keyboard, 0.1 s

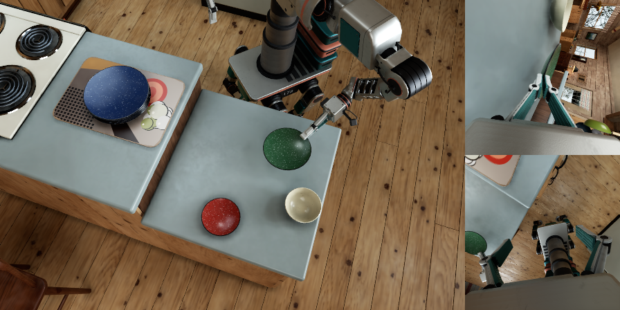R -102 923 1005, 0 100 0, -44 0 90, 144. L 278 1215 649, -74 34 -58, -27 -94 -22, 3. Camera 1288, 0 91 42, 100 0 0

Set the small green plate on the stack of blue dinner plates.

L> a14 r3 s5 x3
